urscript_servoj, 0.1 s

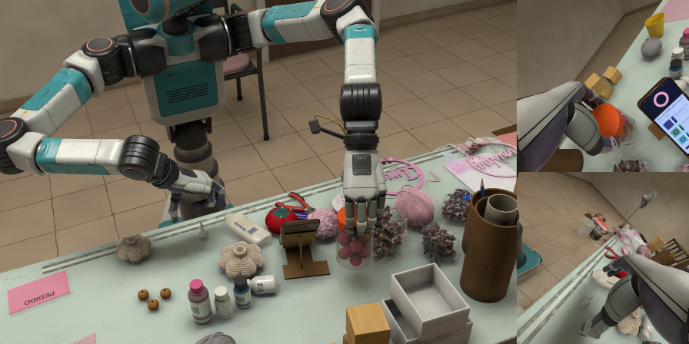R joints 88 49 -81 107 109 -66 -46, 475 -80 87, -1 0 -100, -15 99 0, 93, tips 15 -10 122, 24 103 119, 6 105 123, -9 32 82, -20 34 77. L joints 123 30 -125 66 115 -45 5, 733 176 174, -6 2 -100, -92 39 6, 59, tips 15 -10 123, 22 -83 123, 4 -85 123, -12 -78 120, -28 -77 107. Torso joints 256. Camera 1444 -208 876, -78 22 -59, 33 94 -8
servoj([1.5361, 0.8497, -1.4065, 1.8760, 1.9013, -1.1505, -0.7966]) # right
rq_move(0) # right
set_thumb([0.015, -0.010, 0.122]) # right
set_index([0.024, 0.103, 0.119]) # right
set_middle([0.006, 0.105, 0.123]) # right
set_ring([-0.009, 0.032, 0.082]) # right
set_little([-0.020, 0.034, 0.077]) # right
servoj([2.1419, 0.5237, -2.1764, 1.1490, 2.0141, -0.7938, 0.0887]) # left
rq_move(93) # left
set_thumb([0.015, -0.010, 0.123]) # left
set_index([0.022, -0.083, 0.123]) # left
set_middle([0.004, -0.085, 0.123]) # left
set_ring([-0.012, -0.078, 0.120]) # left
set_little([-0.028, -0.077, 0.107]) # left
set_torso([0.256])

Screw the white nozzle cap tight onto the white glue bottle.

set_ring([-0.009, 0.031, 0.078]) # right
set_little([-0.018, 0.032, 0.071]) # right
rq_move(134) # left
set_thumb([0.015, -0.042, 0.113]) # left
set_index([0.020, -0.059, 0.120]) # left
set_middle([0.004, -0.070, 0.120]) # left
set_ring([-0.012, -0.074, 0.119]) # left
set_little([-0.028, -0.077, 0.108]) # left
